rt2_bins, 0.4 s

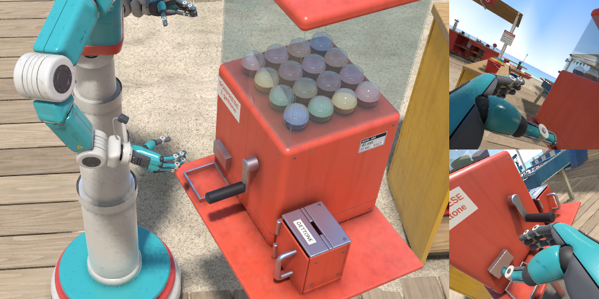R 163 -307 974, 78 60 -18, 59 -80 -14, 38, tips 10 9 83, 14 56 83, 3 58 83, -8 58 80, -19 59 72. L 200 92 1007, 40 -91 -2, -89 -39 -23, 63, tips 10 8 81, 14 -69 82, 3 -70 83, -8 -70 80, -19 -69 68. Camera 104 -1367 2040, 11 70 -71, 99 -11 4

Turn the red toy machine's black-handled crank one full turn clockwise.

0 131 88 104 107 181 138 98 128 129 127 128 128 127 128 128 128 128 128 128 128 128 128 128 128 128 128 128 128 0 128 128 128 128 128 128 128 128 128 128 128 128 128 128 128
